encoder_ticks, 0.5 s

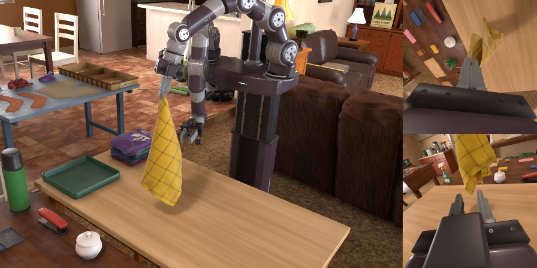R joints -24 66 87 51 1 -109 5, 366 -57 1024, 92 39 -9, 39 -92 -8, 30. L joints -22 31 22 66 0 44 74, 567 -15 1280, 25 -10 -96, -76 60 -26, 2. Torso joints 976. Base. Camera 1546 858 1711, -75 -53 -40, -60 80 5
1774,2798,3037,2627,2059,811,2103,30,1798,2406,2299,2804,2049,2550,2893,2,976,0,0,2048

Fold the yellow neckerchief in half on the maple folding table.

1774,2797,3038,2627,2060,810,2103,30,1799,2378,2318,2833,2044,2504,2800,0,976,0,0,2048
